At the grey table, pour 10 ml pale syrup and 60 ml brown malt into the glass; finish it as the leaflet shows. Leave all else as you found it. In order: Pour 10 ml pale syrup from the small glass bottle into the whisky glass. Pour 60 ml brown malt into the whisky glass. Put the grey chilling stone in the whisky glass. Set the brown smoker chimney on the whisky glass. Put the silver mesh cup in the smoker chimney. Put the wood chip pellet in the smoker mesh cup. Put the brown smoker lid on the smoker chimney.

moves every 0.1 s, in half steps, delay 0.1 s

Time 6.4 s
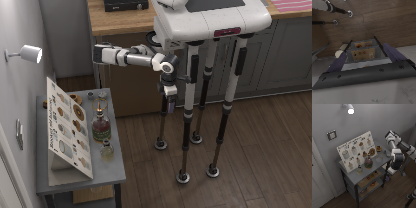C546 R522817557500600500526500404110e448785601

hold
B496500500
B486501500
B471502500
B456503500
B445503500
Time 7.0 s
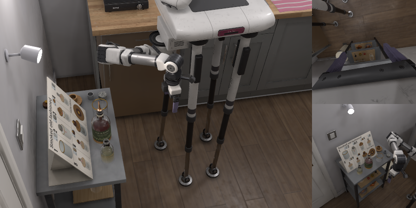C546 R531818559501600500526500404110e457785603

B439504500
B436504500
B437504500
B441503500
B450503500
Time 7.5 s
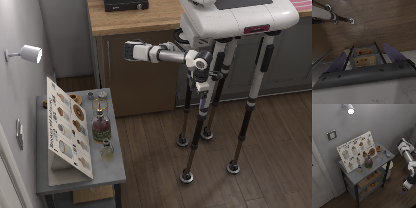C546 R563817565500600500526500404110e489785610

B462502500
B476502500
hold
hold
hold
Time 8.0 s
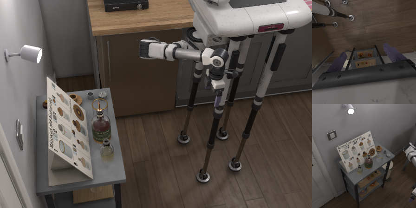C546 R574817568500600500526500404110e500785612

hold
hold
hold
hold
R487508493493510499475
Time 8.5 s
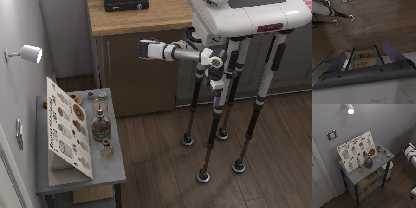C546 R573817568500600500526500404110e499785612

R471516483485522496500
R451524473477536494500
R438530466471548492500
R433532460467554492500
R432532458464554491500
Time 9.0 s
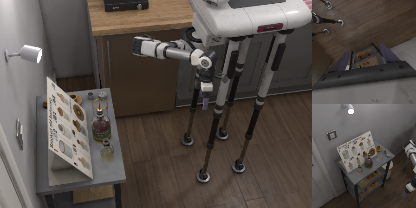C546 R561824561502598479493479402085e490789625

R431530456464554491500
R430528455466554490500
R431524452466554490500
R431522452465554493500e482516536
R430518450465554493500e488516524
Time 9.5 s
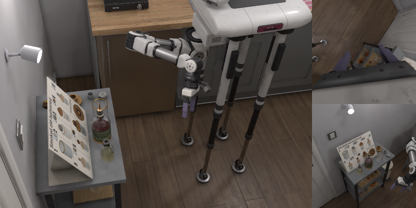C546 R543831549492587452448455428085e483793638

R431514447465554493500e491514513
R429512444465554493500
R431508443464554491500
R429506444466554490500
R428504447467554492500
